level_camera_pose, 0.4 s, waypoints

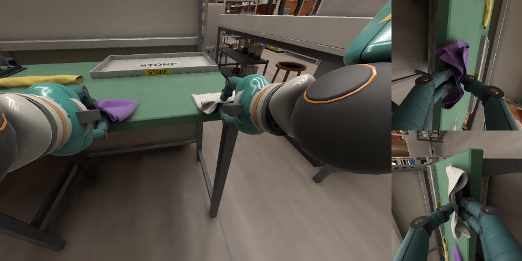R 68 157 287, -18 42 89, 9 91 -41, 0, tips 0 -11 147, 12 5 148, -12 7 148. L -202 156 236, -28 47 84, -14 -88 44, 0, tips 0 10 147, 12 -5 148, -12 -6 147. Base. Head -12 40. Camera 188, 0 64 77, 100 0 0
R517539322482542589509591459000t500500500i500500500m500500500 L450539309472547584486412544000t500500500i500500500m500500500 B500500500 E500500

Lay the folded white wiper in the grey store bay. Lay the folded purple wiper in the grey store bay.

R515508340483554583511584447000t500514494i500489495m500489495 L444508326473555579483416552000t500488494i500511495m500507497
